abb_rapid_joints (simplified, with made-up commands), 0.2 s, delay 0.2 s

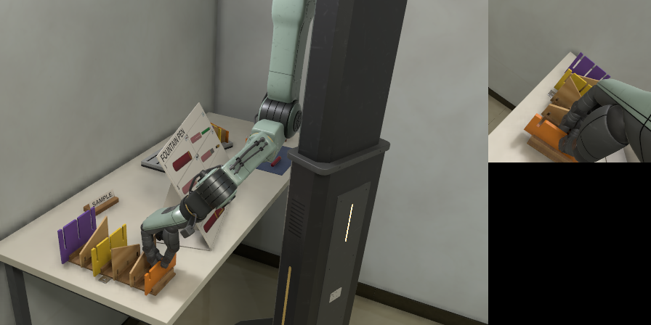R joints -113 -3 91 -39 -87 90, 55 398 71, 3 1 -100, 91 41 4, 0, tips 20 46 148, 31 64 150, 8 65 149, -14 49 74. Torso joints 843. Base. Camera -762 905 817, 66 -61 -45, -65 -75 6
MoveAbsJ [-112.7,-3.2,90.6,-39.1,-87.2,90.4], v10, fine, tool0;
g_MoveTo 0.0;
Set_thumb [19.6,46.1,148.3];
Set_index [31.3,64.3,150.4];
Set_middle [7.8,64.9,149.4];
Set_ring [-13.5,48.8,73.7];
Set_torso [843.2];
Set_base [0.0,0.0,0.0];

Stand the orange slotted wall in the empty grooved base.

MoveAbsJ [-112.7,-3.5,94.4,-39.0,-89.8,88.1], v80, fine, tool0;
Set_thumb [21.6,62.7,142.2];
Set_index [28.9,54.8,146.9];
Set_middle [7.5,58.7,146.3];
Set_ring [-13.6,50.1,69.2];
Set_base [-0.1,0.0,0.0];
